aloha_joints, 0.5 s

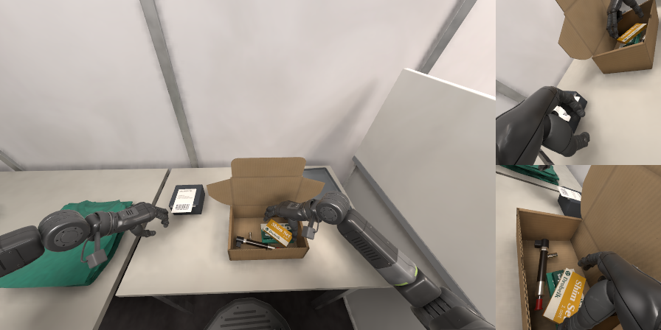R joints 11 40 -24 121 55 -71 -4, 356 -144 72, -9 13 -99, 70 71 3, 96, tips 15 -12 123, 24 106 124, 7 106 126, -10 41 66, -21 39 59. L joints 46 85 -71 124 84 -25 -15, 361 268 122, 12 -13 -98, -67 72 -17, 26, tips 15 -26 124, 24 -67 125, 6 -67 125, -10 -40 66, -22 -39 59. Torso joints 346. Base. Camera 78 -5 644, 73 -6 -68, -8 -100 0
[0.802, 1.490, -1.233, 2.156, 1.466, -0.432, -0.260, 0.27, 0.015, -0.026, 0.124, 0.024, -0.067, 0.125, 0.006, -0.067, 0.125, -0.010, -0.040, 0.066, -0.022, -0.039, 0.059, 0.187, 0.696, -0.412, 2.120, 0.959, -1.233, -0.066, 1.00, 0.015, -0.012, 0.123, 0.024, 0.106, 0.124, 0.007, 0.106, 0.126, -0.010, 0.041, 0.066, -0.021, 0.039, 0.059, 0.346, 0.000, 0.000, 0.000]

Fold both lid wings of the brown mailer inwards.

[0.801, 1.490, -1.233, 2.157, 1.465, -0.432, -0.260, 0.27, 0.015, -0.027, 0.124, 0.024, -0.067, 0.125, 0.006, -0.067, 0.125, -0.010, -0.041, 0.066, -0.021, -0.039, 0.059, 0.188, 0.734, -0.328, 2.226, 1.027, -1.288, 0.061, 0.73, 0.015, 0.007, 0.124, 0.024, 0.088, 0.125, 0.006, 0.093, 0.126, -0.010, 0.041, 0.066, -0.021, 0.039, 0.059, 0.346, 0.000, 0.000, 0.000]
